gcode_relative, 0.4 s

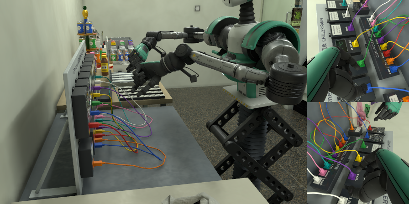R 519 -190 1039, 76 0 -65, 0 100 1, 21, tips 15 21 125, 15 72 125, 7 43 74, -10 40 66, -22 39 60. L 524 171 1035, 73 22 -65, -29 96 -1, 21, tips 15 -22 124, 15 -72 125, 6 -43 74, -10 -40 66, -21 -39 60. Base. Camera 626 1168 1336, -15 -93 -32, -99 16 -1

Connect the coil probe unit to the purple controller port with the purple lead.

T1 G91 G1 X-1.4 Y-2.6 Z2.8 A-0.1 B0.6 C0.0 S21.1
T2 G91 G1 X-0.5 Y4.6 Z5.3 A0.1 B0.4 C0.0 S20.6
